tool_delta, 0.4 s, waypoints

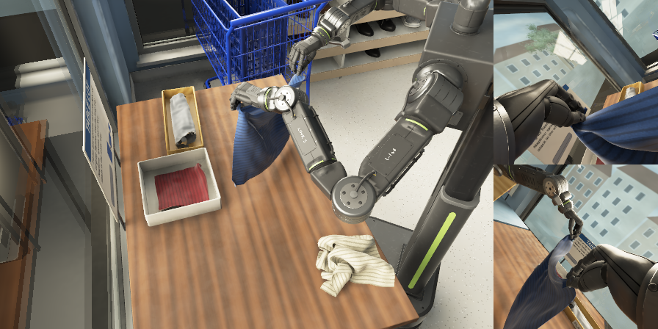R 139 764 1099, -38 88 -30, -69 -48 -54, 0, tips 12 32 105, 19 41 105, 4 39 106, -10 38 103, -23 40 92. L -46 739 915, -44 84 32, 68 55 -48, 0, tips 14 -32 106, 19 -44 106, 4 -42 107, -11 -38 102, -24 -40 92. Base. Camera 1906, -2 74 68, 100 3 0

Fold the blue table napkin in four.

R496491489499496507500t503526489i497486494m500493496r500501500l500500500 L527459520502502503500t502474489i497516493m500509495r500500500l500500500 B500500500
